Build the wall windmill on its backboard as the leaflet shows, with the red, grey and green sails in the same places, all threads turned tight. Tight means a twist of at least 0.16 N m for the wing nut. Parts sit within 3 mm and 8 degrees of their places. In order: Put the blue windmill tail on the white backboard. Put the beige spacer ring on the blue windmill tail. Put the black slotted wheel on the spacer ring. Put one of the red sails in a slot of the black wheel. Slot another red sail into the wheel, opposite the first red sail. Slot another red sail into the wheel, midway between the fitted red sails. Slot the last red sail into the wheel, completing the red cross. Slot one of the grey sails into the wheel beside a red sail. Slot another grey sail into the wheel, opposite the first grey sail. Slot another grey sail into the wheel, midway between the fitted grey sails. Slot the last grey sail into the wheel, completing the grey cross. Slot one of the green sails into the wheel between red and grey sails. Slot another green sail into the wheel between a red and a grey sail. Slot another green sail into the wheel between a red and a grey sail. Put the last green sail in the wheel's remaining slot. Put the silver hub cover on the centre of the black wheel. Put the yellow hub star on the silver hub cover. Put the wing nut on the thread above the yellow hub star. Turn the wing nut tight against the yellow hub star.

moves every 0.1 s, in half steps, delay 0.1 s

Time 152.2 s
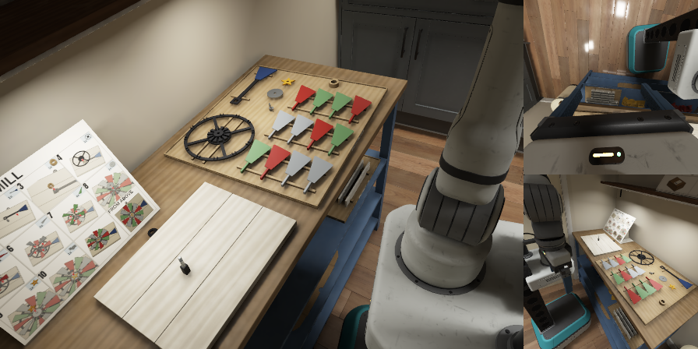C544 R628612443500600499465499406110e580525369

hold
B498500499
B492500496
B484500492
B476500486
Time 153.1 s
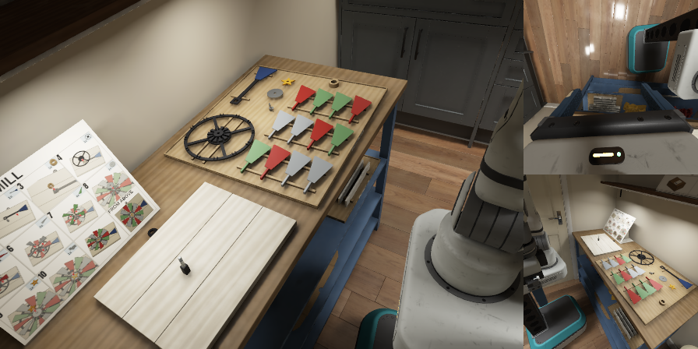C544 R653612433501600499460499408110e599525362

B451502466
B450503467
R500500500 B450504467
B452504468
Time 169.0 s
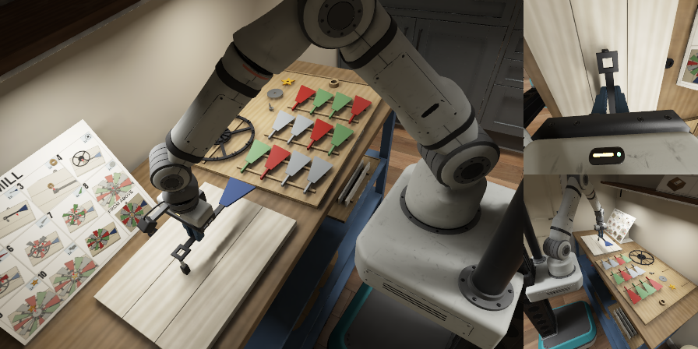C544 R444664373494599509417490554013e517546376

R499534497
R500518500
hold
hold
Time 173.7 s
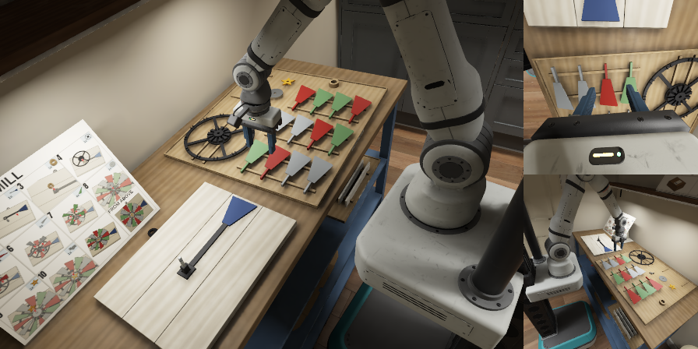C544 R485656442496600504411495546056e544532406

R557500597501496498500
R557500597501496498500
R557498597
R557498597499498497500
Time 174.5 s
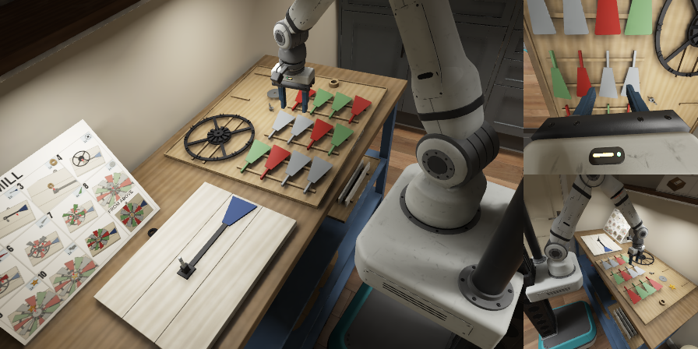C544 R511656486498600502409497541056e552536425

R558500595499496497500
R556500594
R556500594501496498500
R558500595501496498500
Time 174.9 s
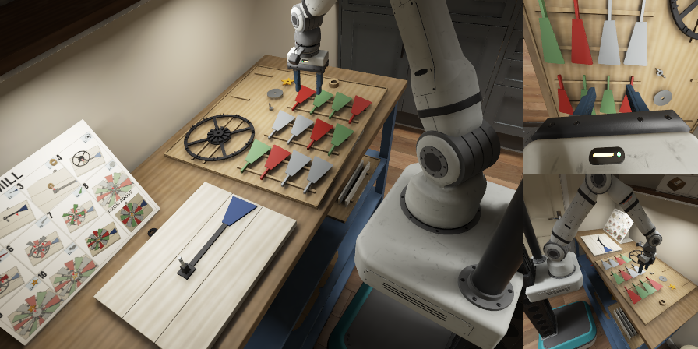C544 R522656503499600501408498539056e555541436

R558500595498496499500
R556502594
R556506594501496498500
R554514594501496498500
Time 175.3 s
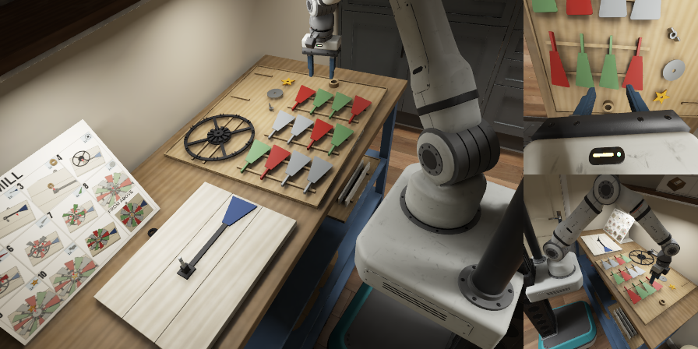C544 R534657524499600500407499536056e559549449

R554528589
R546548574501498498500
R533562554
R516558530
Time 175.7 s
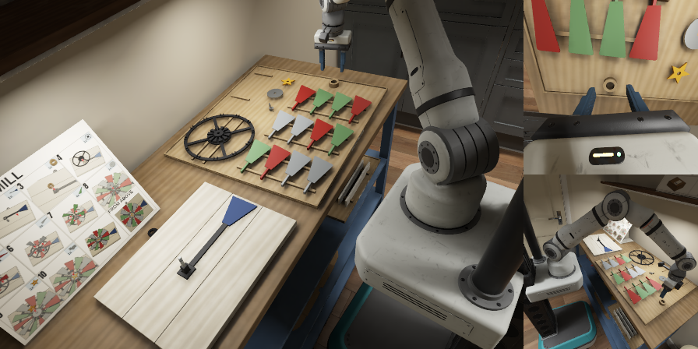C544 R544668541500600499406500535056e562562461

R505544512
R502524501
hold
R500500500
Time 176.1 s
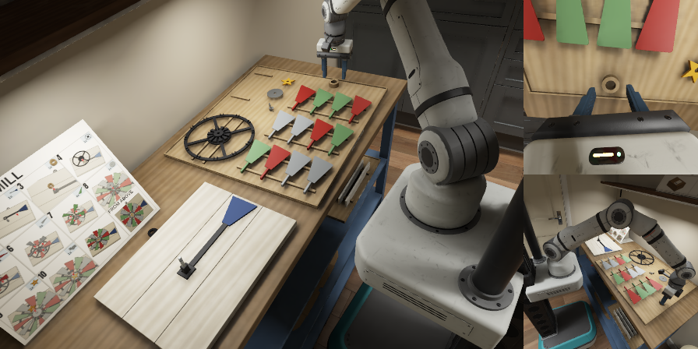C544 R545672542500600500406500535056e562565464

hold
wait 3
R499512497
R498524495
R498530495
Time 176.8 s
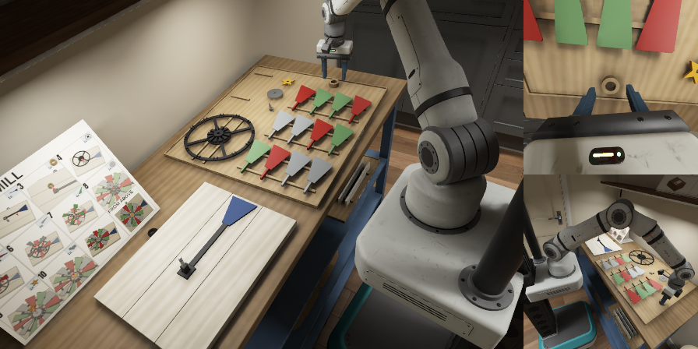C544 R544675541500600500406500535056e562566465

R499526497
R500514500
hold
hold
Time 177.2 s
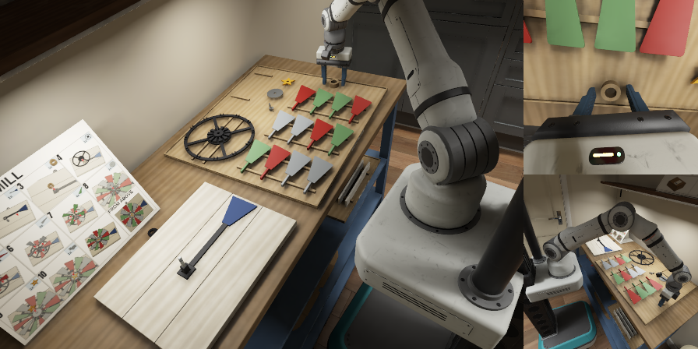C544 R544678541500600500406500535056e562567466

R500498500500500500460
R500500500500500500460
R500500500500500500460
R500500500500500500460
R502500501500500500462
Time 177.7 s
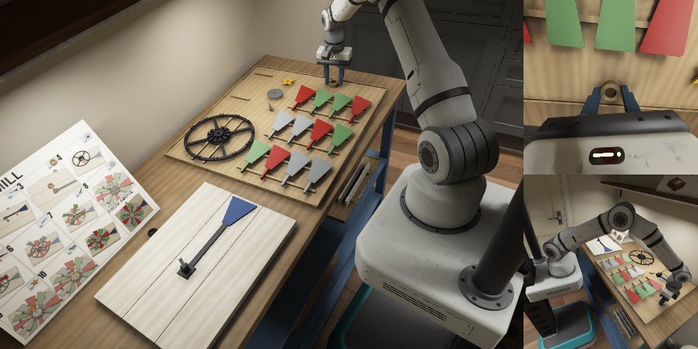C544 R544678541500600500406500535033e561567466

hold
hold
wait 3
R500478500
R499454497
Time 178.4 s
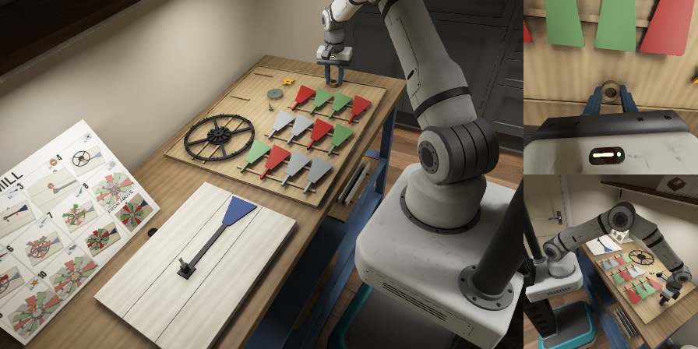C544 R544677541500600500406500535032e562567465

R491428487500494500500
R482418469499486502500
R468424447500482500500
R455444424498482499500
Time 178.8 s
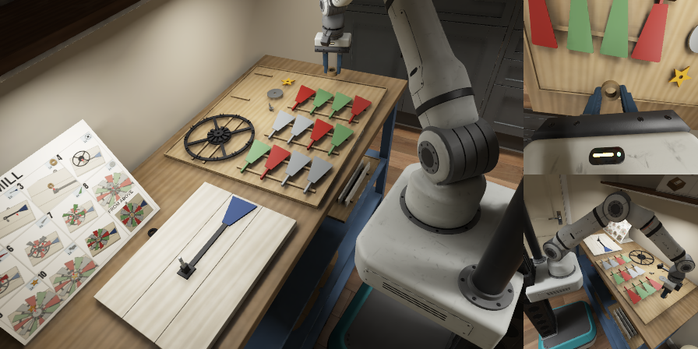C544 R541661535500600500404500527032e561556456

R446464411498482499500
R442480405498482499500
R443492403500482500500
R440498404499482502500
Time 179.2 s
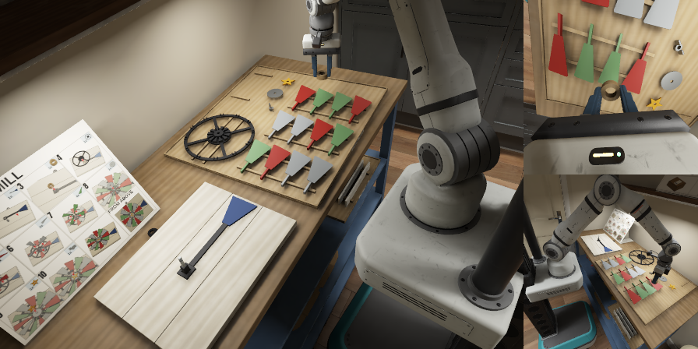C544 R527656512500600501401500512032e557545443

R440500404497482501500
R442498405498482499500
R443498403500482500500
R441498402499482502500
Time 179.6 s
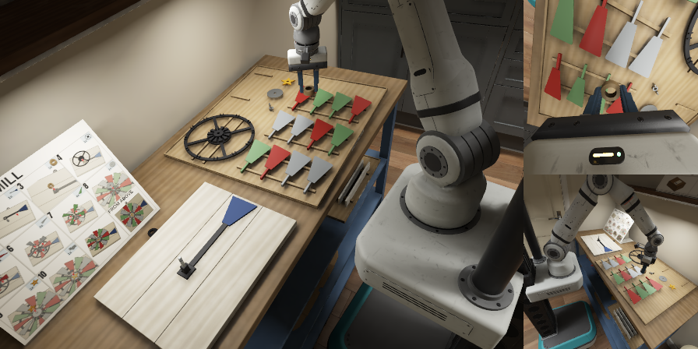C544 R516656494501600500400501500032e553539431

R441500402499482502500
R443500403497482501500
R443500403498482499500
R441498402500482500500
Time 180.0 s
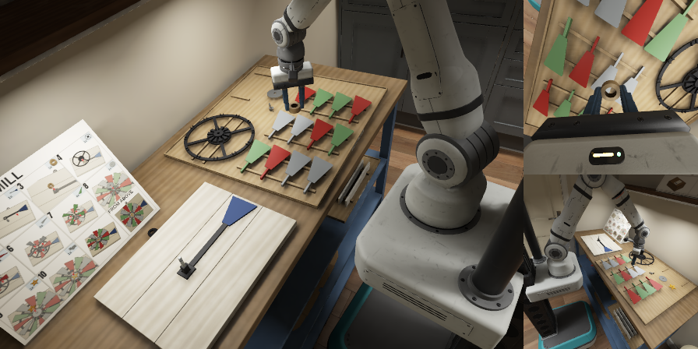C544 R504656473501600500401501487032e549535421

R440498404499482502500
R440498404497482501500
R440500404497482501500
R441500402500482500500
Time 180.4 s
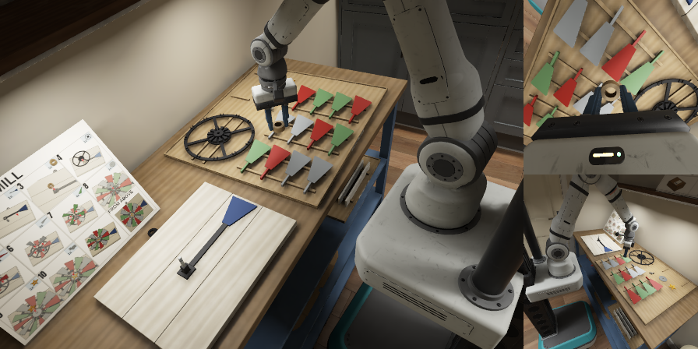C544 R491656452500600500404500473032e545533411

R444500401500482500500
R443498403497482501500
R440498404497482501500
R440500404499482502500
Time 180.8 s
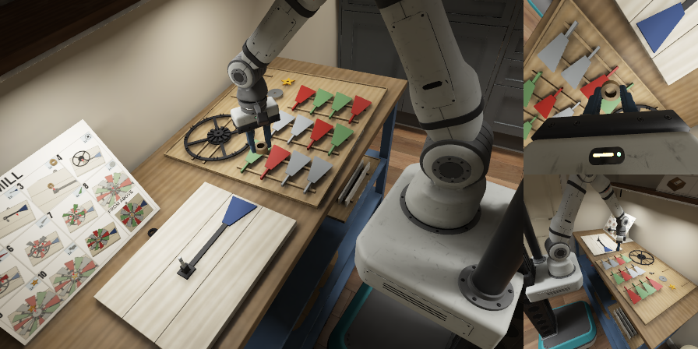C544 R478655429501600500409501459032e540533403

R441500402499482502500
R441500402498482499500
R441498402498482499500
R441500402499482502500
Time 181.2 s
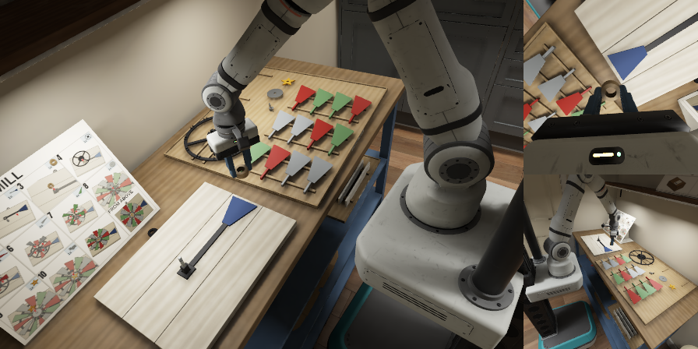C544 R465655408501600500415501447032e534535395

R441500402499482502500
R440498404497482501500
R440500404498482499500
R443500403500482500500
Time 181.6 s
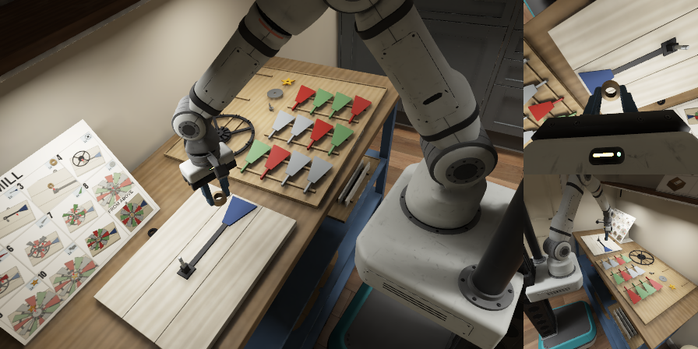C544 R454655390501600500422501438032e526539387

R443500403499482502500
R443500403497482501500
R446504411497484501500
R450510420499488502500
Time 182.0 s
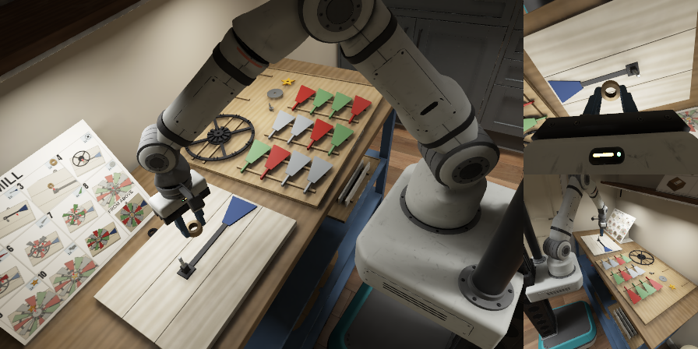C544 R441656368501600500431500427032e518545378

R467520444500492500500
R482524469
R492516489
R498506499
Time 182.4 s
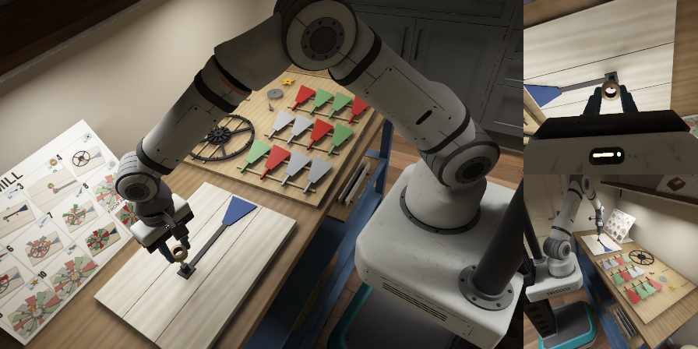C544 R437660361501600500433501425032e513550374

hold
hold
hold
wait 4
R501518498
